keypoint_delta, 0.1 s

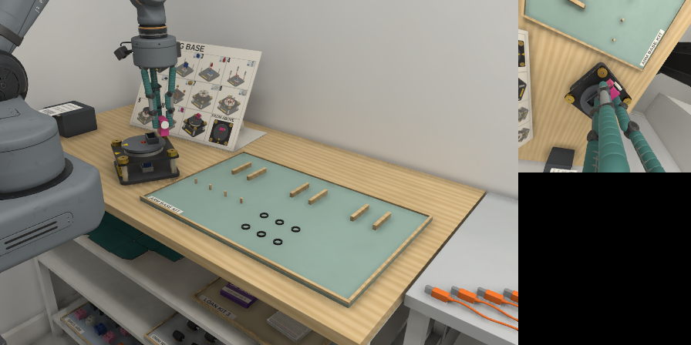R -235 370 1061, 1 100 -1, 44 -1 -90, 23. Camera 1319, 0 43 90, 100 -1 0

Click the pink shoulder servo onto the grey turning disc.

R472501528511498482489500523
